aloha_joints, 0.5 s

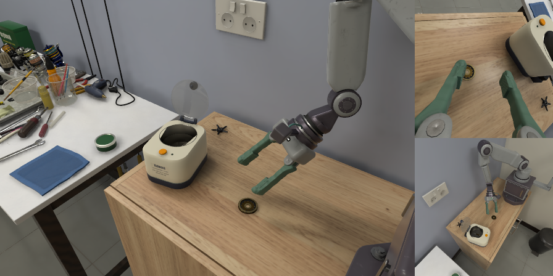R joints 36 61 136 -66 -49 142, 332 -57 79, 50 49 -72, 82 -54 20, 60. Camera 115 339 511, 51 -61 -61, -78 -63 -3
[0.630, 1.058, 2.372, -1.146, -0.856, 2.471, 0.60]

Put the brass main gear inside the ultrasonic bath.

[0.785, 1.235, 2.270, -1.414, -0.966, 2.685, 0.60]
